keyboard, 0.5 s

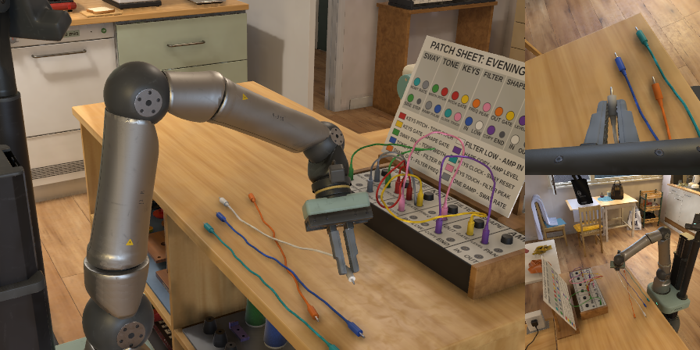R 145 610 1049, 17 78 -60, -98 8 -18, 10. Base. Camera 677, 0 39 92, 100 0 0

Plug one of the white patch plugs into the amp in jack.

> d51 r41 w15 i27 e19 l12 x10
